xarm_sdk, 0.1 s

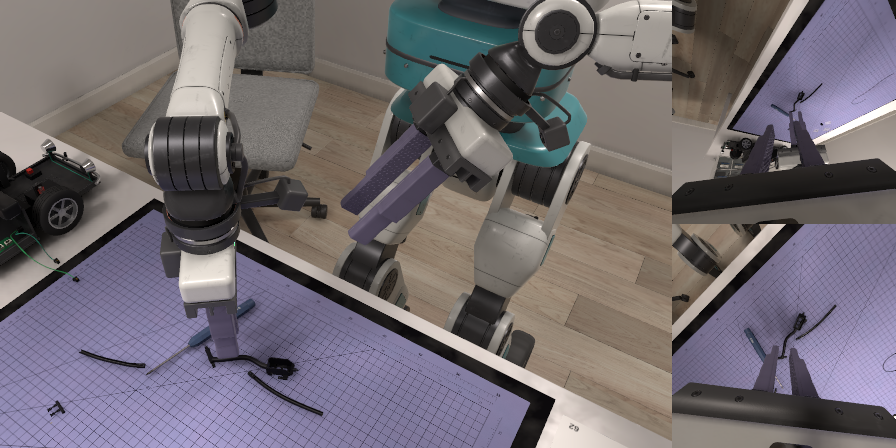R 608 -46 51, 0 0 -100, 76 66 0, 20. L 477 47 186, 42 -49 -76, 73 68 -3, 36. Camera 882 276 601, -62 -40 -68, -55 84 1
right.set_servo_cartesian([607.9, -46.1, 51.2, -179.8, 0.0, 131.0])
right.set_gripper_position(134)
left.set_servo_cartesian([477.3, 46.6, 185.6, -178.0, 40.1, 134.1])
left.set_gripper_position(237)

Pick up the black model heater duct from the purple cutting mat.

right.set_servo_cartesian([608.4, -47.0, 50.2, -179.8, 0.0, 131.0])
left.set_servo_cartesian([477.4, 46.9, 185.8, -178.0, 40.0, 134.2])
